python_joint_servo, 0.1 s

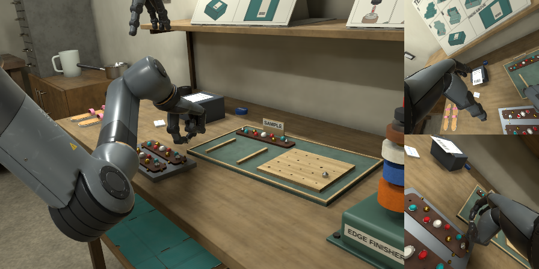R joints 12 35 -26 114 9 -80 48, 570 -223 49, 3 -1 -100, 98 -18 4, 0, tips 17 34 107, 25 57 109, 6 45 64, -14 43 57. L joints 103 30 -70 68 -109 82 -120, 619 -94 323, 0 0 -100, -100 0 0, 96, tips 17 13 122, 29 -106 123, 6 -107 125, -18 -107 121. Torso joints 649. Camera -114 -773 392, 75 56 -35, 57 -82 -8
right.servo_j([0.216, 0.604, -0.457, 1.998, 0.153, -1.395, 0.844])
right.gripper.move(0.000)
right.move_thumb(0.017, 0.034, 0.107)
right.move_index(0.025, 0.057, 0.109)
right.move_middle(0.006, 0.045, 0.064)
right.move_ring(-0.014, 0.043, 0.057)
left.servo_j([1.799, 0.531, -1.228, 1.186, -1.900, 1.431, -2.095])
left.gripper.move(0.096)
left.move_thumb(0.017, 0.013, 0.122)
left.move_index(0.029, -0.106, 0.123)
left.move_middle(0.006, -0.107, 0.125)
left.move_ring(-0.018, -0.107, 0.121)
torso.move(0.649)

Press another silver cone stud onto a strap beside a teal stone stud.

right.servo_j([0.291, 0.498, -0.562, 1.953, 0.041, -1.480, 0.943])
right.move_thumb(0.018, 0.040, 0.105)
right.move_index(0.025, 0.051, 0.106)
right.move_middle(0.006, 0.045, 0.063)
right.move_ring(-0.013, 0.043, 0.057)
